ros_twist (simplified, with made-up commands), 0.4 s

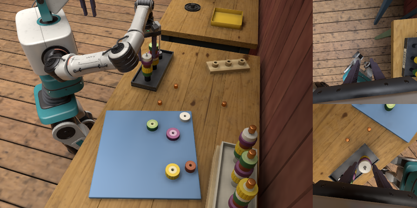R 446 -199 163, 0 0 -100, -100 7 0, 61. L 283 193 239, 1 0 -100, 79 -62 1, 40. Base. Camera 76 -1103 870, 29 62 -73, 91 -42 0

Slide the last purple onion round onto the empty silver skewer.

right_twist: {linear: {x: -0.025, y: -0.046, z: 0.102}, angular: {x: -0.01, y: -0.01, z: -0.01}}
right_gripper: {position: 0.071}
left_twist: {linear: {x: 0.000, y: 0.000, z: 0.000}, angular: {x: 0.00, y: 0.00, z: 0.00}}
left_gripper: {position: 0.040}
cmd_vel: {linear: {x: 0.000, y: 0.000}, angular: {z: 0.000}}
